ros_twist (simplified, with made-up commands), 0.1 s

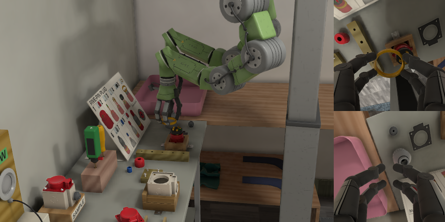R 452 -276 938, 0 0 -100, 17 98 0, 13, tips 19 -15 147, 18 15 146, -18 15 146, -18 -14 147. L 394 6 923, 1 1 -100, -30 -95 -1, 47, tips 18 31 146, 18 -32 146, -18 -32 146, -18 31 146. Base. Camera -68 1493 1582, 28 -89 -37, -96 -28 -4

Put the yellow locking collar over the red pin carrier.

right_twist: {linear: {x: 0.000, y: 0.000, z: 0.000}, angular: {x: 0.00, y: 0.00, z: 0.00}}
right_gripper: {position: 0.013}
right_thumb: {thumb_x: 0.000, thumb_y: 0.000, thumb_z: 0.000}
right_index: {index_x: 0.000, index_y: 0.000, index_z: 0.000}
right_middle: {middle_x: 0.000, middle_y: 0.000, middle_z: 0.000}
right_ring: {ring_x: 0.000, ring_y: 0.000, ring_z: 0.000}
left_twist: {linear: {x: -0.058, y: -0.117, z: -0.073}, angular: {x: 0.00, y: -0.03, z: -0.07}}
left_gripper: {position: 0.032}
left_thumb: {thumb_x: 0.000, thumb_y: 0.000, thumb_z: 0.000}
left_index: {index_x: 0.000, index_y: 0.000, index_z: 0.000}
left_middle: {middle_x: 0.000, middle_y: 0.000, middle_z: 0.000}
left_ring: {ring_x: 0.000, ring_y: 0.000, ring_z: 0.000}
cmd_vel: {linear: {x: 0.000, y: 0.000}, angular: {z: 0.00}}
